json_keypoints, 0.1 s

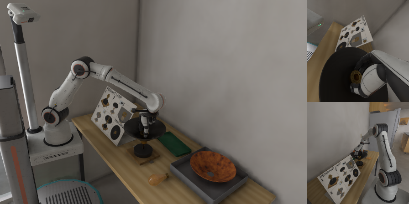R 517 -257 169, -2 -5 -100, 28 96 -5, 49, tips 21 30 177, 34 100 178, 9 101 178, -14 57 91, -30 56 82. Camera -58 -1252 905, 48 77 -42, 86 -50 8
{"arm": {"points": [519.1, -251.4, 289.0, 507.2, -289.9, 170.9, 526.9, -223.8, 167.5], "thumb": [21.4, 30.0, 176.6], "index": [33.8, 99.6, 178.2], "middle": [8.6, 101.3, 177.9], "ring": [-13.8, 56.9, 91.2], "little": [-30.5, 55.9, 81.5]}}

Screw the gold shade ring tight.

{"arm": {"points": [519.8, -251.2, 289.3, 508.2, -281.6, 170.8, 526.5, -231.4, 168.2], "thumb": [23.4, 55.1, 170.8], "index": [31.8, 86.0, 175.2], "middle": [8.4, 89.6, 174.1], "ring": [-13.8, 56.9, 87.3], "little": [-29.4, 57.0, 78.2]}}
